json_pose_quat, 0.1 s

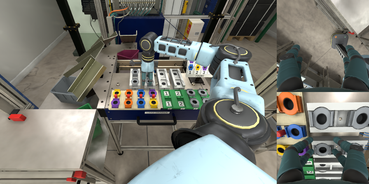R 453 -424 51, -1 0 -100, 74 -67 -1, 50, tips 19 -32 131, 19 34 131, -19 33 131, -19 -33 131. L 328 464 448, 0 0 -100, 0 -100 0, 112, tips 19 66 131, 19 -66 131, -19 -66 131, -19 66 131. Base. Head -42 48. Camera 111 -53 505, 50 -45 -75, -67 -74 0
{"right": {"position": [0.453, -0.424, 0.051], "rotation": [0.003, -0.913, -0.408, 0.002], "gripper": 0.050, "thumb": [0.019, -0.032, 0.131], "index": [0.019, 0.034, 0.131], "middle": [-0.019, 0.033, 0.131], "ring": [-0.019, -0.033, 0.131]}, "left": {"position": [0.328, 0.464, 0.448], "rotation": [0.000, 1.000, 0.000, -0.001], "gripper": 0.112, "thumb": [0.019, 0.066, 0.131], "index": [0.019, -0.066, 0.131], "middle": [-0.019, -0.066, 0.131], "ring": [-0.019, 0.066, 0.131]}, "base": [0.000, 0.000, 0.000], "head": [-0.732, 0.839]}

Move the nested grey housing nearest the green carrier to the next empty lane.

{"right": {"position": [0.454, -0.424, 0.047], "rotation": [0.002, -0.913, -0.408, 0.000], "gripper": 0.028, "thumb": [0.019, -0.020, 0.131], "index": [0.019, 0.022, 0.131], "middle": [-0.019, 0.021, 0.131], "ring": [-0.019, -0.021, 0.131]}, "head": [-0.730, 0.838]}
